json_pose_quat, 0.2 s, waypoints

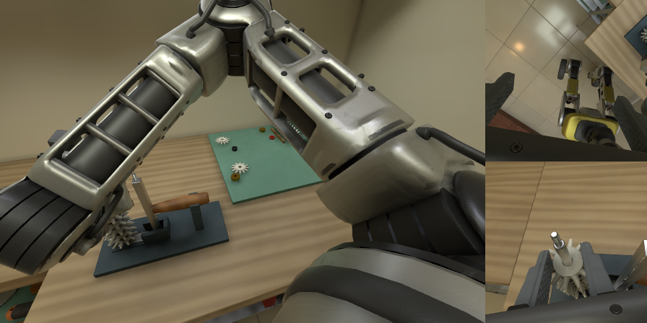R 450 -52 1004, 77 -18 -62, -23 -97 0, 32. L 366 233 1300, 0 0 -100, 0 -100 0, 110. Base. Head -46 37. Camera 101 -62 1271, 56 -57 -60, -72 -70 0
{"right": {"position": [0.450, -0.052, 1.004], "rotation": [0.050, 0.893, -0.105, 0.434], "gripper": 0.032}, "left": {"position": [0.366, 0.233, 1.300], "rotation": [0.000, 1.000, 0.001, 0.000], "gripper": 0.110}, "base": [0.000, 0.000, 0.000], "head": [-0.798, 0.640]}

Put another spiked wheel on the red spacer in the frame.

{"right": {"position": [0.450, -0.052, 0.998], "rotation": [0.050, 0.894, -0.105, 0.433], "gripper": 0.025}, "left": {"position": [0.365, 0.233, 1.301]}}
